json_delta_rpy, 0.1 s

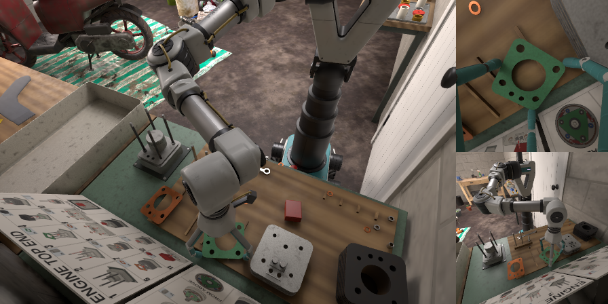R 658 -188 22, 0 0 -100, 97 26 0, 115, tips 0 -63 199, 56 31 200, -56 32 200. Base. Camera 846 -64 662, -57 -25 -78, -32 94 -7

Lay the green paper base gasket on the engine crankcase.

{"arm": {"position": {"x": 0.0, "y": 0.0, "z": 3.1}, "grip": 0.57}}
